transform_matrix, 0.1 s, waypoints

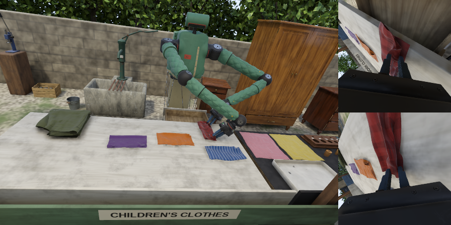R 836 126 828, -10 -64 -76, -3 77 -64, 20. L 656 135 830, 43 -62 -66, 16 77 -62, 20. Base. Camera 1838 -406 1565, -86 14 -48, 9 99 12
right matrix: -0.995 -0.032 -0.098 0.836 0.039 0.768 -0.640 0.126 0.096 -0.640 -0.762 0.828; gripper: 0.020
left matrix: -0.888 0.157 0.433 0.656 -0.163 0.771 -0.615 0.135 -0.430 -0.617 -0.659 0.830; gripper: 0.020
base: 0.000 0.000 0.000

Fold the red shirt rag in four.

right matrix: -0.995 -0.031 -0.098 0.837 0.039 0.768 -0.639 0.132 0.095 -0.640 -0.763 0.835; gripper: 0.023
left matrix: -0.887 0.161 0.432 0.652 -0.158 0.774 -0.613 0.142 -0.433 -0.612 -0.661 0.835
base: 0.000 0.000 -0.001
